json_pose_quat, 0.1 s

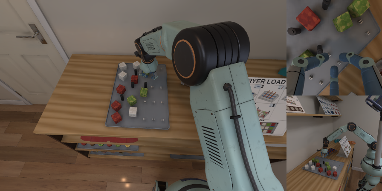R 582 270 106, 24 -7 -97, 35 -92 16, 25, tips 0 -21 147, 17 10 147, -18 10 147. Base. Camera 39 221 698, 55 9 -83, 16 -99 0
{"arm": {"position": [0.582, 0.270, 0.106], "rotation": [0.058, 0.974, 0.186, 0.111], "gripper": 0.025, "thumb": [0.000, -0.021, 0.147], "index": [0.017, 0.010, 0.147], "middle": [-0.018, 0.010, 0.147]}, "base": [0.000, 0.000, 0.000]}

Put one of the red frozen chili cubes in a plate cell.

{"arm": {"position": [0.564, 0.318, 0.105], "rotation": [0.066, 0.976, 0.164, 0.129], "index": [0.017, 0.010, 0.146], "middle": [-0.017, 0.010, 0.146]}}
